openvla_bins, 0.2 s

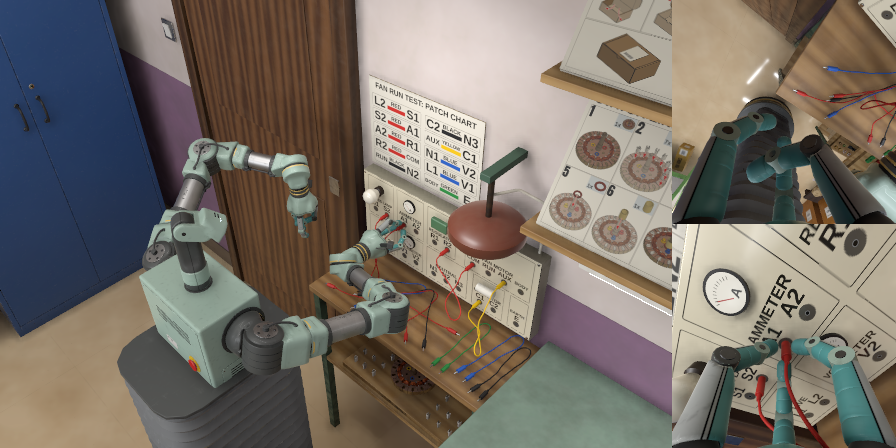R 195 13 2074, 73 -45 51, 6 79 61, 20, tips 0 -16 146, 16 9 146, -16 10 146. L -90 18 2089, 13 75 65, 95 -28 15, 29, tips 0 -28 102, 17 -9 146, -17 -10 146. Base. Camera 1551, -7 -77 -63

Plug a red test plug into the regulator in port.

117 134 119 128 128 128 71 128 126 128 128 129 128 128 128 128 131 130 125 128 105 101 52 128 128 128 128 128 128 128 128 128 128 128 128
